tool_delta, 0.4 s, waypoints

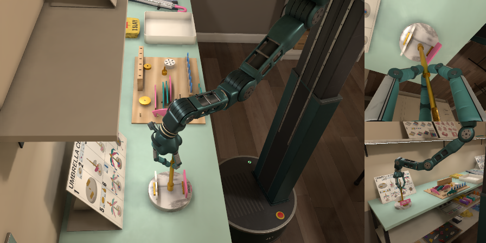R 36 988 743, 20 98 -3, 97 -20 13, 11, tips 0 -13 152, 13 7 152, -11 6 152. Base. Camera 1183, 5 72 69, 100 -7 0

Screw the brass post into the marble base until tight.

R501502499505481592489t500518491i477487485m521488485 B500500500
